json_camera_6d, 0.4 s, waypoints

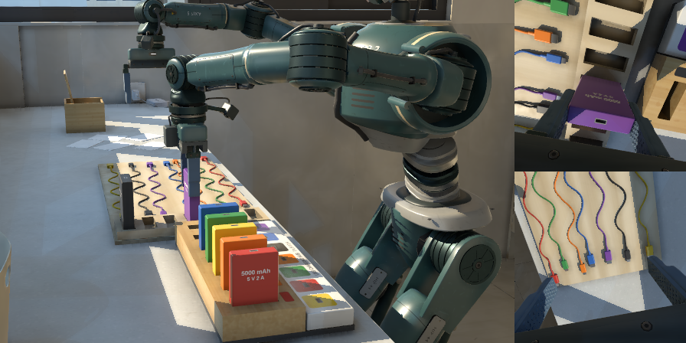R -258 -183 1695, 2 99 14, -96 6 -27, 110. L -124 25 1273, 0 97 25, 27 24 -93, 62. Base. Camera 431, 1 -97 -25
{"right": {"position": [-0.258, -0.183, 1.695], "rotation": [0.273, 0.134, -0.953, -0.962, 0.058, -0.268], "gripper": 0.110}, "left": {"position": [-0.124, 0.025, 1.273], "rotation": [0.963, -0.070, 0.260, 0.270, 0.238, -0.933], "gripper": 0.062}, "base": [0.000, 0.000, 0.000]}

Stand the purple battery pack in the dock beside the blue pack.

{"right": {"position": [-0.258, -0.183, 1.695], "rotation": [0.274, 0.124, -0.954, -0.962, 0.055, -0.269], "gripper": 0.110}, "left": {"position": [-0.119, -0.014, 1.241], "rotation": [0.918, -0.100, 0.384, 0.397, 0.229, -0.889], "gripper": 0.052}, "base": [0.000, 0.000, 0.000]}
